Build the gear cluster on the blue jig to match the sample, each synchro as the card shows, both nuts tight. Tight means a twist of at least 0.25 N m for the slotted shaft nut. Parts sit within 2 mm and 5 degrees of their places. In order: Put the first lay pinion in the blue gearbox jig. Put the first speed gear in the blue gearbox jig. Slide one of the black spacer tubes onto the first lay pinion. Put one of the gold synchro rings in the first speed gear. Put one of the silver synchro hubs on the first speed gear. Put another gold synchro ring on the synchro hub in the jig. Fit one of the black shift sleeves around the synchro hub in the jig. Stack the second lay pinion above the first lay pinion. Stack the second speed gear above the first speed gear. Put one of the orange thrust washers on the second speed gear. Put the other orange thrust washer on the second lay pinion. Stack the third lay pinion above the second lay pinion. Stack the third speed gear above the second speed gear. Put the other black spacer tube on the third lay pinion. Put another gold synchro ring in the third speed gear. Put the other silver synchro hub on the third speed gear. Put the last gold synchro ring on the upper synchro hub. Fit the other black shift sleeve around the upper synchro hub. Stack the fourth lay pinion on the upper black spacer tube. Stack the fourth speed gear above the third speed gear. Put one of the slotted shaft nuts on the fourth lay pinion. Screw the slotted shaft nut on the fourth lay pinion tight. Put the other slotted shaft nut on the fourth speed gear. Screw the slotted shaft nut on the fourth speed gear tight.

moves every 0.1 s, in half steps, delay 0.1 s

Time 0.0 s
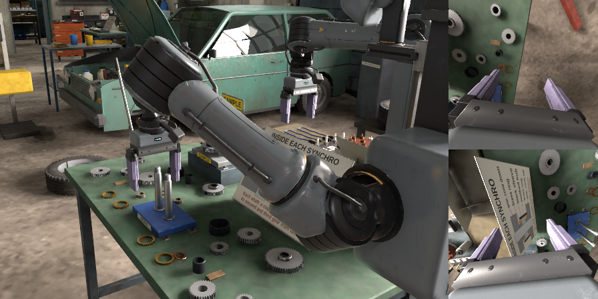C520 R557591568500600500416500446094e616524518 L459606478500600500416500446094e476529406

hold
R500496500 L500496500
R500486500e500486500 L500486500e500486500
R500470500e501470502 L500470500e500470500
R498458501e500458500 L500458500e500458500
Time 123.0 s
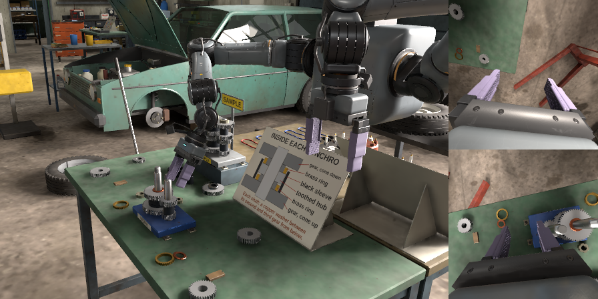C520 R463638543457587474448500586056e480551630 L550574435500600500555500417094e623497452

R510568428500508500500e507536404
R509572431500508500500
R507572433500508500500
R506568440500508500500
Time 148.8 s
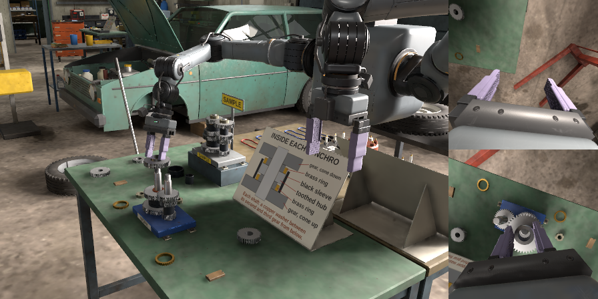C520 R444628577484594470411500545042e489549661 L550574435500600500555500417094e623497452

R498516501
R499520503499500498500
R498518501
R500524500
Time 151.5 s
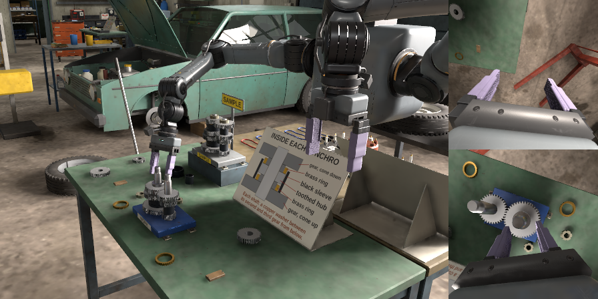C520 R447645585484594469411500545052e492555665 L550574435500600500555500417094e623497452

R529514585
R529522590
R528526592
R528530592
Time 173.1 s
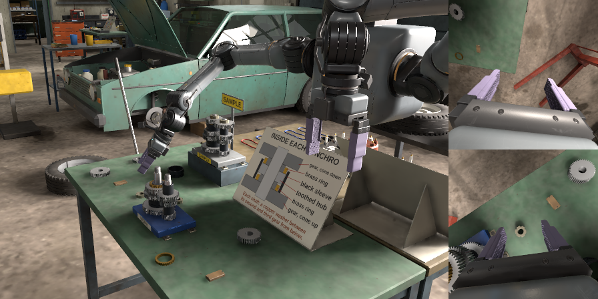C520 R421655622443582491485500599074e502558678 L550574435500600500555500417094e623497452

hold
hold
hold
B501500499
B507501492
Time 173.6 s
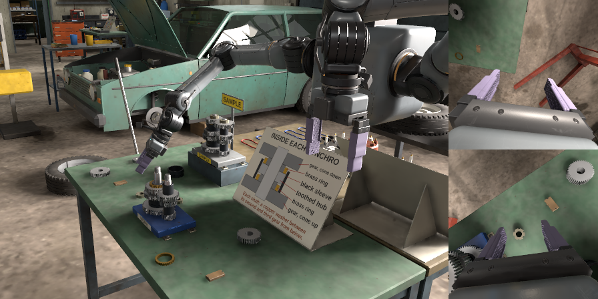C520 R421656623443582491485500599074e502558678 L550574435500600500555500417094e623497452

B520503479
B534504465
B546505453
B554506444
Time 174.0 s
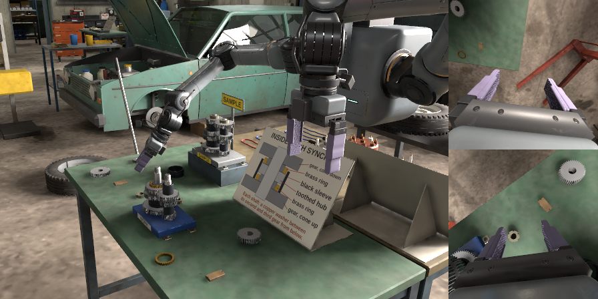C520 R418656629443582495491500600074e502558679 L536574433500600500550500414094e609497446

B558506439
B558505439
B555505443
B548505450
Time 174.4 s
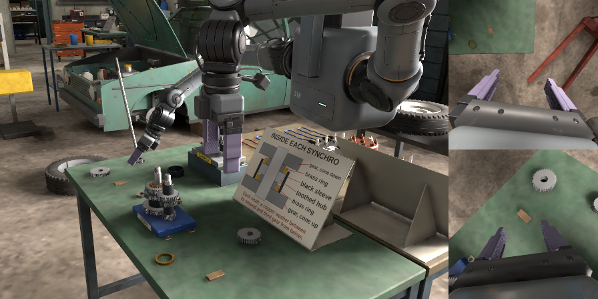C520 R411656646442582505509500600074e503558681 L492574433500600500534500406094e566497433

B537504461
B524503474
B510501489
hold
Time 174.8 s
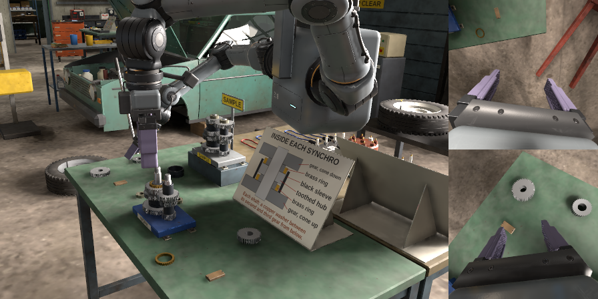C520 R407655659443581512521500598074e503558682 L461574438500600500522500402094e535497428

hold
hold
hold
hold
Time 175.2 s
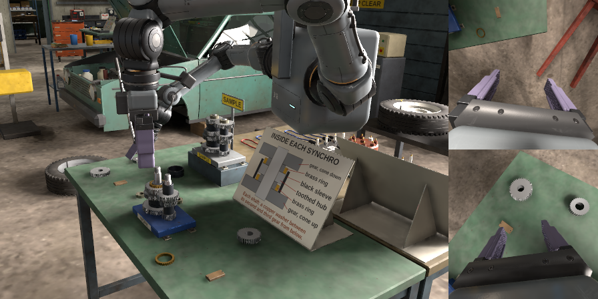C520 R408656660444582512522500598074e503558683 L461574438500600500522500402094e535497428

hold
R499504520499504498500
R496508542501506497500
R494510564501510497500
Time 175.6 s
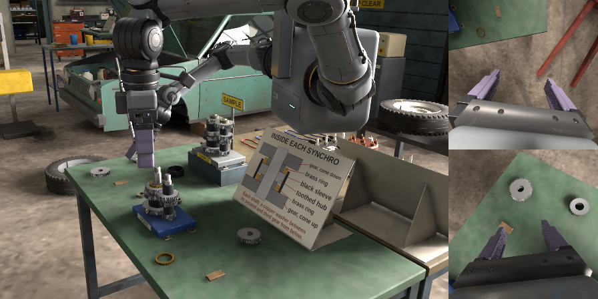C520 R407656661444582513523500597074e503558683 L461574438500600500522500402094e535497428

R490514578499512496500
R491518591498512494500
R491520597498512494500
R489520598499514496500
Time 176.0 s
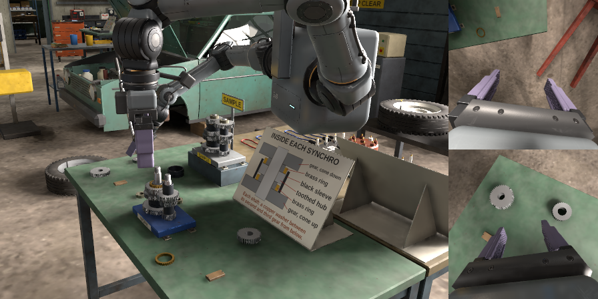C520 R405659678448584517531500595074e503559682 L461574438500600500522500402094e535497428

R488522596499514496500
R490524589499512496500
R492524576499512496500
R497526555499510496500
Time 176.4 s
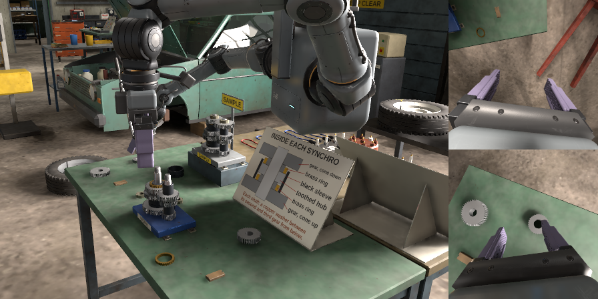C520 R403664699452586520540500592074e498562679 L461574438500600500522500402094e535497428

R497524533499508498500
R500518517
R500510504
R500506500
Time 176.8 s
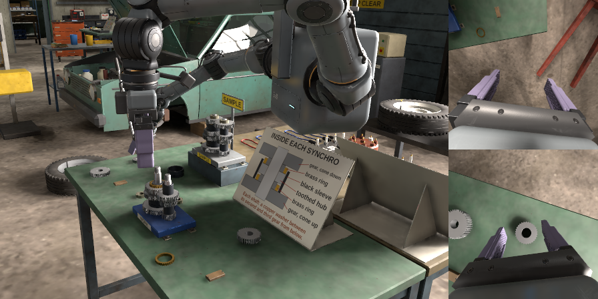C520 R402669707455587522545500589074e494567675 L461574438500600500522500402094e535497428

hold
R500500500
hold
R500502500
R500512500
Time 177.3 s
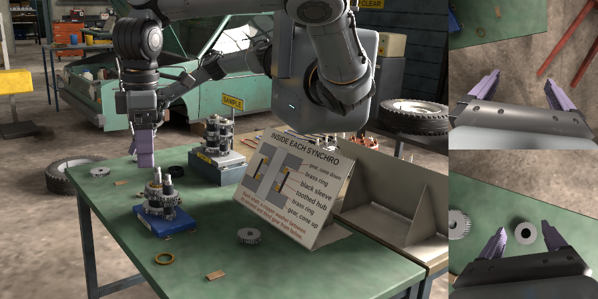C520 R402670707455586522545500589074e494567675 L461574438500600500522500402094e535497428

R501526502
R501534502502502499500
R499534503
R498528501500500500500
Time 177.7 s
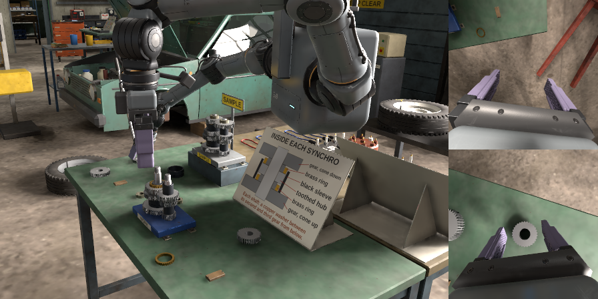C520 R402677708456586523546500589074e491572672 L461574438500600500522500402094e535497428

R500520500
hold
R500502500
R500500500500500500460
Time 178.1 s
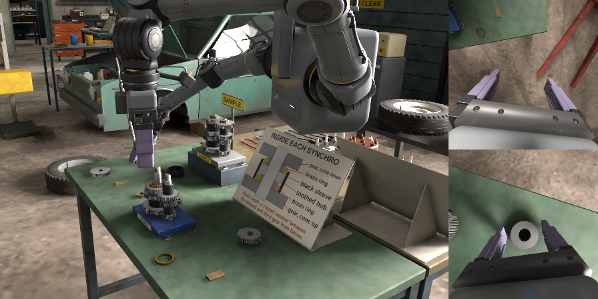C520 R402679708455587523546500589074e490574670 L461574438500600500522500402094e535497428

R500500500500500500460
R500500500500500500460
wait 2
R500500500500500500460
R502500499500500500490
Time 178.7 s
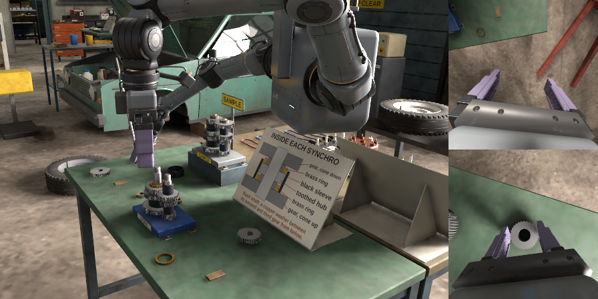C520 R402679708455587523546500589057e490574670 L461574438500600500522500402094e535497428

R502500499500500500490
R500500500500500500490
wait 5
R500480500
R500460500
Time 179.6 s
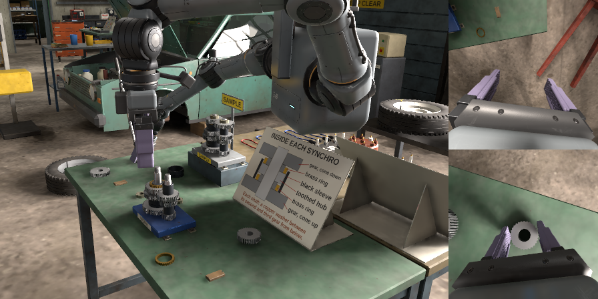C520 R402679707456587523546500589057e491573671 L461574438500600500522500402094e535497428

R497452499500490500500e513460523
R500456489500480500500
R507462468500472500500
R515466448499466498500
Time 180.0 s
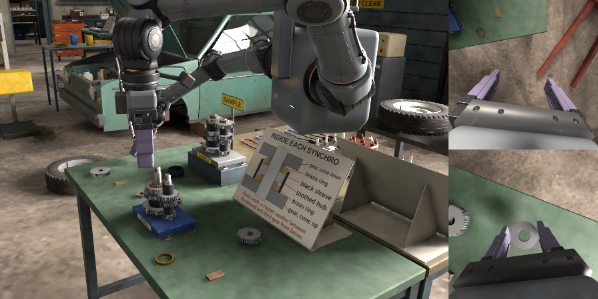C520 R402670706454586520539500592057e494566675 L461574438500600500522500402094e535497428

R520464427500462500500
R524462410500462500500
R528462402498462501500
R527462399498460501500
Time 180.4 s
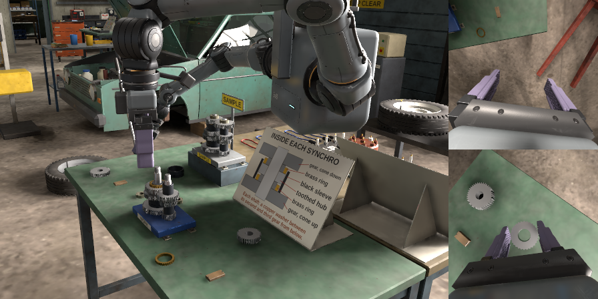C520 R407663691451587507513499599057e503559682 L461574438500600500522500402094e535497428

R529464400499462498500
R528464398499462498500
R528464398498462501500
R529466400498462501500
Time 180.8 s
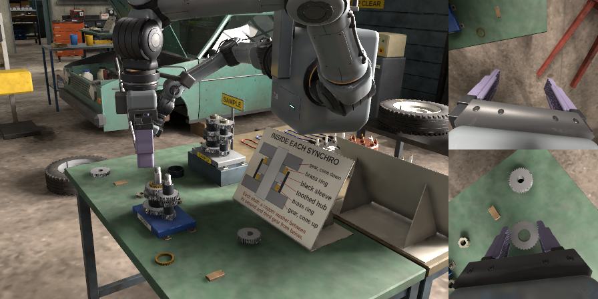C520 R413655669451587493484499599057e511555686 L461574438500600500522500402094e535497428

R531466399500460500500
R528466398500460500500
R531466399499462498500
R531466399499462498500
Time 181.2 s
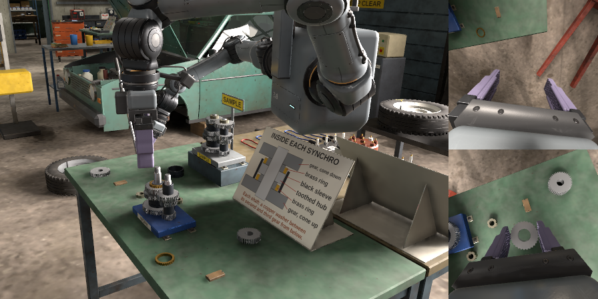C520 R420647647455587479456499590057e514553687 L461574438500600500522500402094e535497428

R531468399500462500500
R531468399498462501500
R533468398497462499500
R534468400499462498500
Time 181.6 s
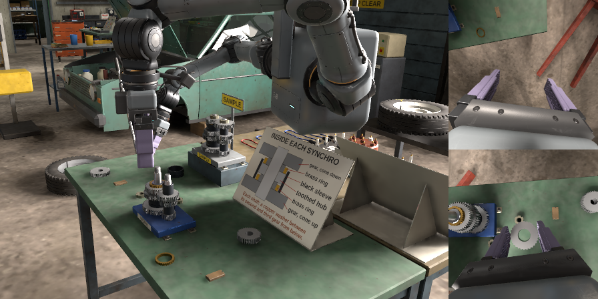C520 R428639622464587465429499571057e510553686 L461574438500600500522500402094e535497428

R534468400500462500500e461498487
R534470400500462500500
R532472401500462500500
R534476400500462500500
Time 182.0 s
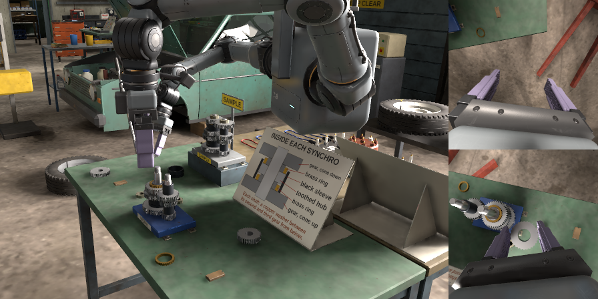C520 R435633603474587457414499550057e504553683 L461574438500600500522500402094e535497428

R532478407500462500500
R530486419499464498500
R524496438497468499500
R515506458498476501500
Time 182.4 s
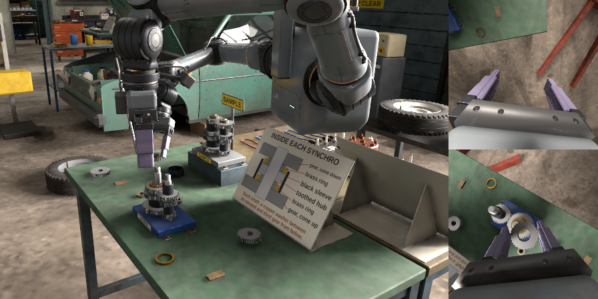C520 R442629582488587452403500524057e492554676 L461574438500600500522500402094e535497428

R508510480500488500500
R502510495
hold
hold
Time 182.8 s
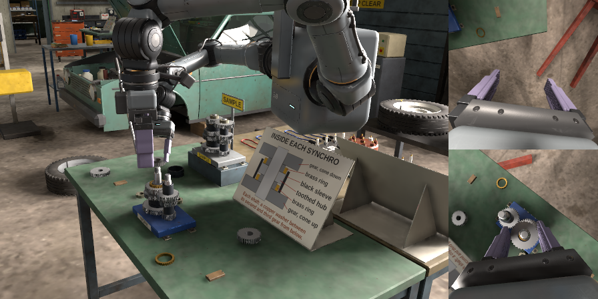C520 R445631577493587451401500513057e488555673 L461574438500600500522500402094e535497428

hold
R500508500e497494499
R501520502
R501522502
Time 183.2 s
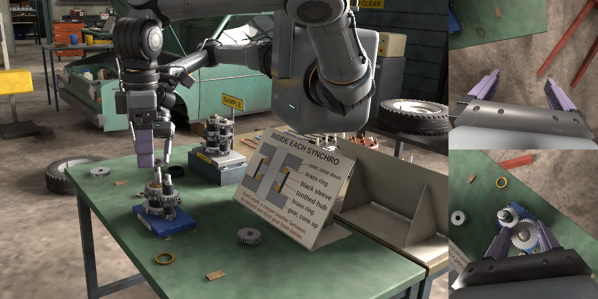C520 R445633577493587451401500513057e487555673 L461574438500600500522500402094e535497428

R500522500
R500528500
R500534500
R501540502
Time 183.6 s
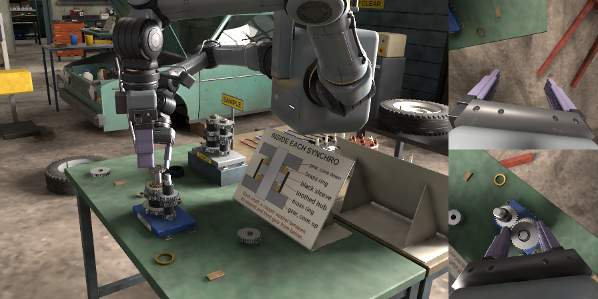C520 R445638577493587451401500513057e487557672 L461574438500600500522500402094e535497428

R501542502
R498532501
R498520501
R498510501
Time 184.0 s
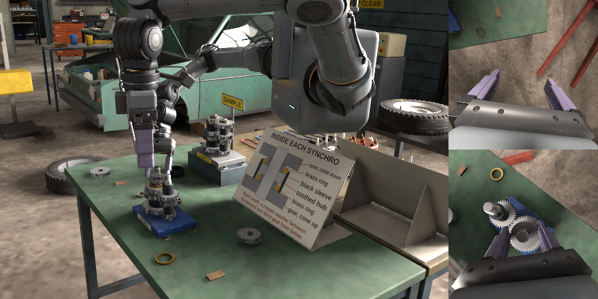C520 R445646577493587450401500513057e486560671 L461574438500600500522500402094e535497428

hold
R501500502
hold
R501500502500500500510
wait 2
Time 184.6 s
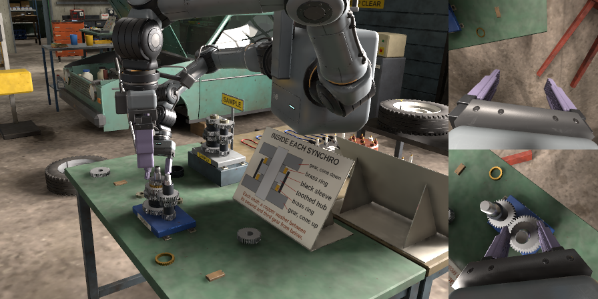C520 R445648577493587450401500513057e486560671 L461574438500600500522500402094e535497428

hold
hold
hold
R500496500
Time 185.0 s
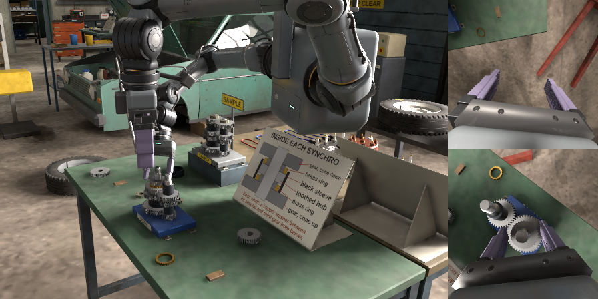C520 R445648577493587450401500513067e486560671 L461574438500600500522500402094e535497428

R501482508
R501464515500498500506
R503452520
R504450518500496500500
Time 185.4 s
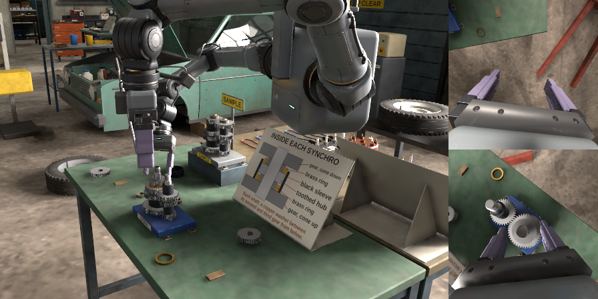C520 R445642579493587450401500512067e488559673 L461574438500600500522500402094e535497428

R508458497500492500500
R510466469500490500500
R512476440500490500500
R515484420500492500500
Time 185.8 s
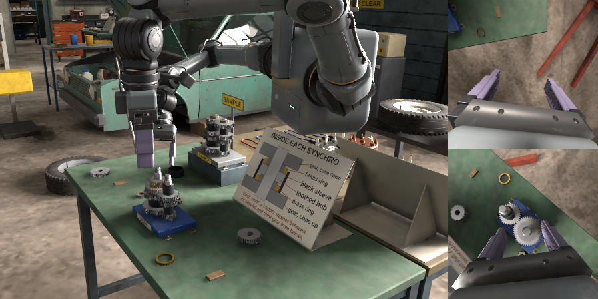C520 R447634576496587450400499507073e488556673 L461574438500600500522500402094e535497428

R517492406500492500500e441504443
R519496401499490498500e437502432
R517500400500490500500
R517504400500492500500
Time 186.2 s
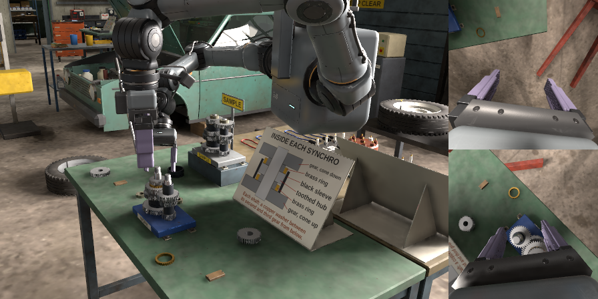C520 R451632556500587450400500500073e476557661 L461574438500600500522500402094e535497428

R518508399500492500500
R517512402500490500500
R516524405500490500500
R515536407500492500500
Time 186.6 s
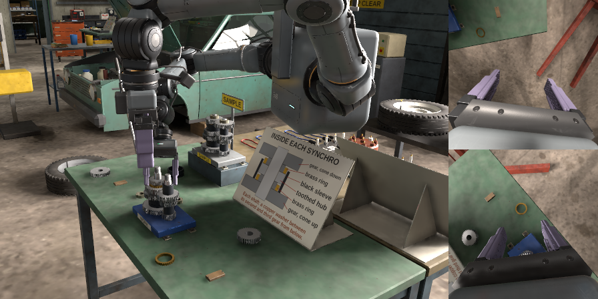C520 R454634534504587450400500493073e465560643 L461574438500600500522500402094e535497428

R516550415500492500500e477528415
R513562425498490501500e487534424
R510576441498490501500e495540434
R509586456500492500500
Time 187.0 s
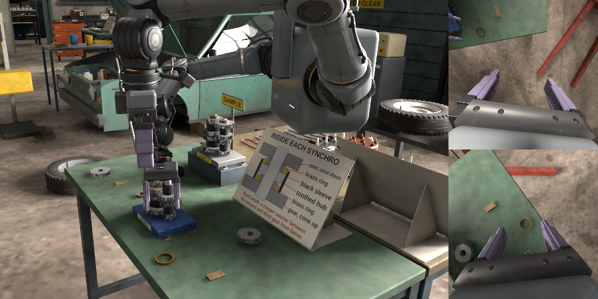C520 R457646516508587451401500485073e459566624 L461574438500600500522500402094e535497428

R507586472500492500500
R505580483499492503500
R502564493499492503500
R500546500500494500500
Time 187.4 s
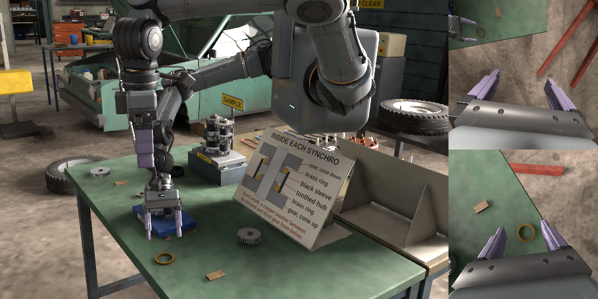C520 R459666510511587451402500478073e461577612 L461574438500600500522500402094e535497428

R498526501
R501514502
hold
hold
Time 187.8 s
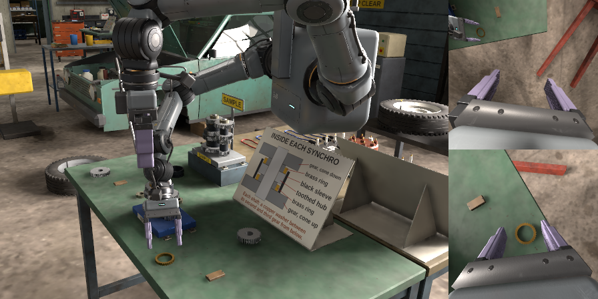C520 R459670510511587451403500477073e461579611 L461574438500600500522500402094e535497428

hold
R498514501
R500528500
R503536501
R503538501
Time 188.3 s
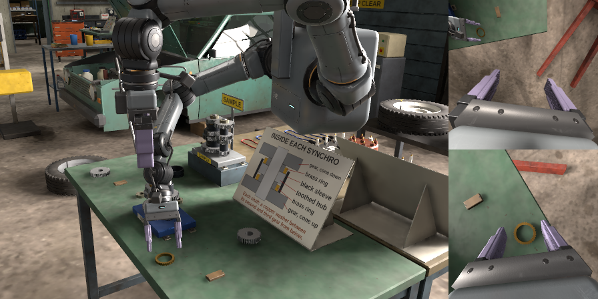C520 R459673510511587451403500477073e462581611 L461574438500600500522500402094e535497428

R500532500
R500520500
R500510500
hold
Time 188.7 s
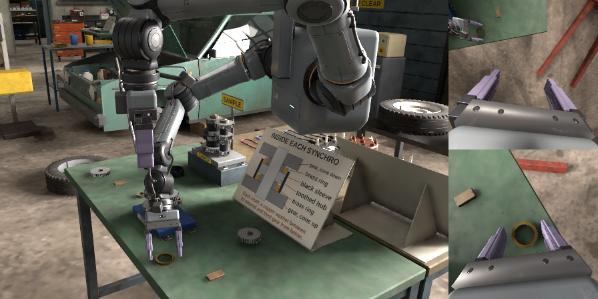C520 R459679510511587451403500477073e463584609 L461574438500600500522500402094e535497428

R500500500
R500500500500500500460
R500500500500500500460
R500500500500500500460
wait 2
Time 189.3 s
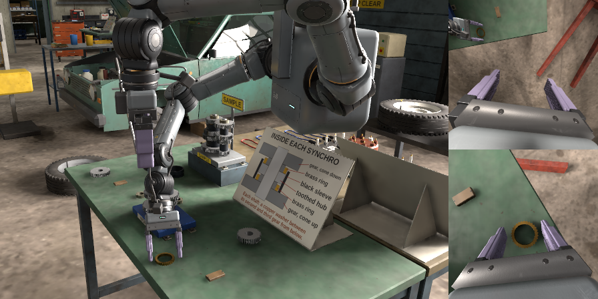C520 R459680510511587451403500477072e464584609 L461574438500600500522500402094e535497428

R500500500500500500460
R500500500500500500490
R500500500500500500490
R500500500500500500490
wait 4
R500478500
R500456500500502500500
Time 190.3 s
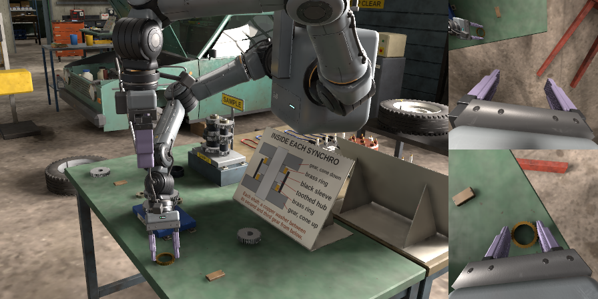C520 R459680510511587451403500477056e464584609 L461574438500600500522500402094e535497428

R496446506500506500500
R496442512500512500500
R493434526500516500500
R489426540500520500500
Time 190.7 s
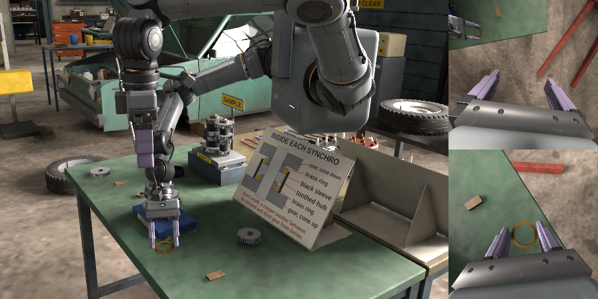C520 R459669511509587451402500482056e462579614 L461574438500600500522500402094e535497428

R485418552500522500500
R485416559500522500500
R486418565499522498500
R485422569499522498500
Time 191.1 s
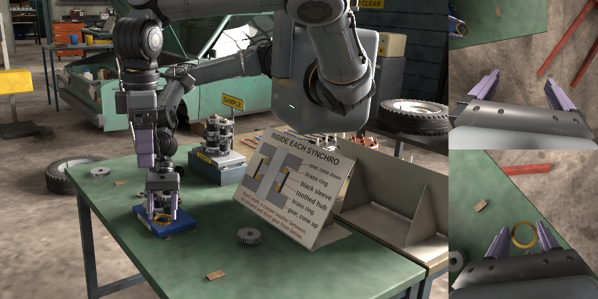C520 R456651522500587450400499498056e462571629 L461574438500600500522500402094e535497428

R483432576502522499500
R482444585502522499500
R479456593500520500500e539464584
R479468599500520500500
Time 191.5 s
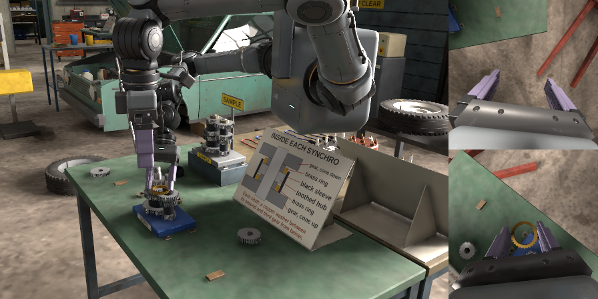C520 R452635542491587451402500518056e469560651 L461574438500600500522500402094e535497428

R478478602500522500500
R479486599500522500500
R480494595500522500500
R481500586500522500500
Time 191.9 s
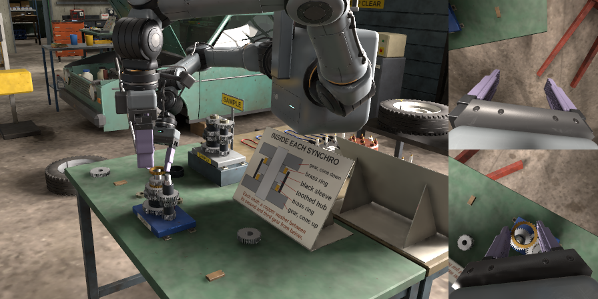C520 R447631561484586452405499532056e479557665 L461574438500600500522500402094e535497428

R484502568500518500500
R490504548500514500500
R496506525
R498508507502502499500
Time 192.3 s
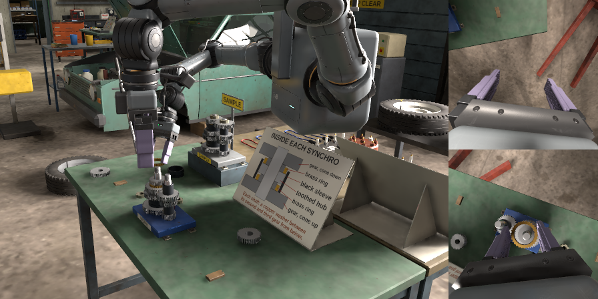C520 R444631577477586455410499544056e490556674 L461574438500600500522500402094e535497428

hold
hold
hold
R501510502497500499500
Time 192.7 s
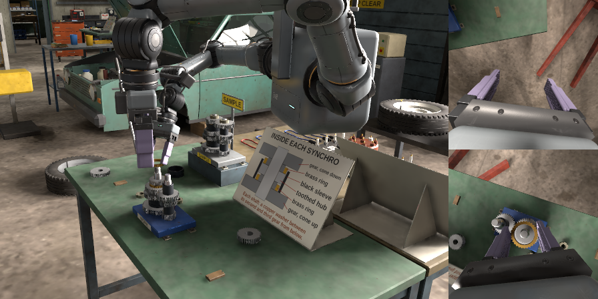C520 R444632577477587456411499545056e490556674 L461574438500600500522500402094e535497428

R501522502
R503526503
R503524503
R501530502
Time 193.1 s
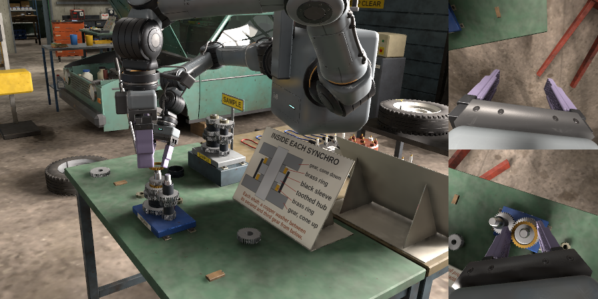C520 R444636578478586455411501545056e490558675 L461574438500600500522500402094e535497428

R500538500e493504494
R500536500e493504492
R498526501e499512496
R501516502e499506498
